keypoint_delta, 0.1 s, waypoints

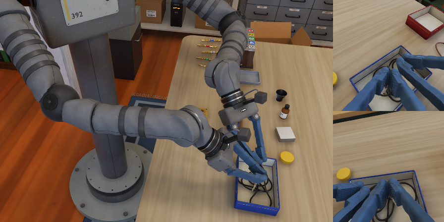R 247 662 431, 79 60 -15, -19 0 -98, 0. L 254 656 480, 39 63 -67, -86 0 -51, 0. Camera 742, 0 70 71, 100 -1 0

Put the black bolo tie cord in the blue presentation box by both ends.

R507516487502497500502497500 L509520490501497498501497498
